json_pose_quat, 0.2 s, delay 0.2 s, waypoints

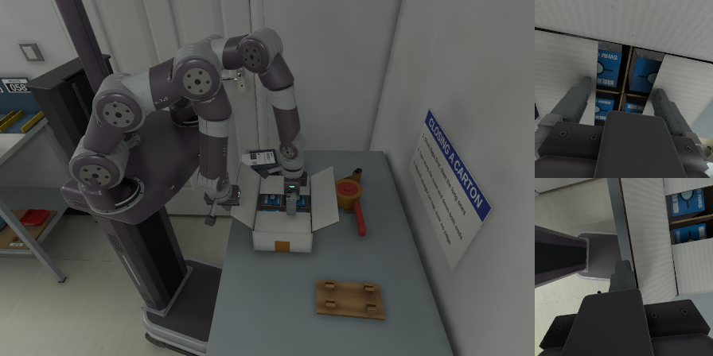R 245 16 143, -11 41 -90, 97 24 -1, 0. L 419 131 107, 0 0 -100, 24 -97 0, 93. Base. Camera 609 -596 868, -26 70 -66, 95 32 -4
{"right": {"position": [0.245, 0.016, 0.143], "rotation": [0.175, -0.601, -0.769, -0.133], "gripper": 0.000}, "left": {"position": [0.419, 0.131, 0.107], "rotation": [0.000, -0.993, -0.121, 0.000], "gripper": 0.093}, "base": [0.000, 0.000, 0.000]}

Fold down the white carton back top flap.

{"right": {"position": [0.292, 0.033, 0.173], "rotation": [0.153, -0.597, -0.775, -0.142]}, "left": {"position": [0.418, 0.131, 0.106], "rotation": [0.000, -0.993, -0.121, 0.001], "gripper": 0.094}}
